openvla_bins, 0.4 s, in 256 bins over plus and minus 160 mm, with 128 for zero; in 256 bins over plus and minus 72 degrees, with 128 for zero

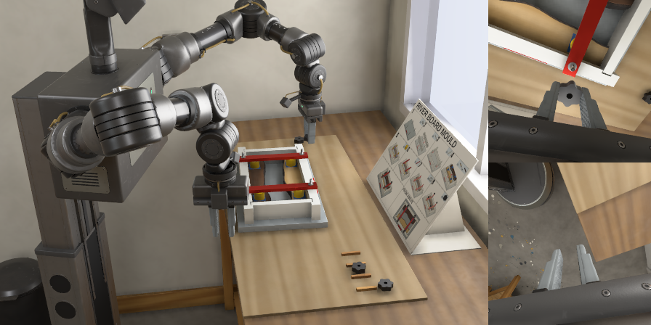R -44 143 1416, 4 89 45, 100 -1 -8, 23. L 203 -79 2076, 3 89 46, -19 -44 88, 30. Base. Camera 1904, -4 -89 -45

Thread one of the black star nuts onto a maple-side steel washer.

128 128 128 128 128 128 53 112 139 129 128 119 123 0 128 128 128
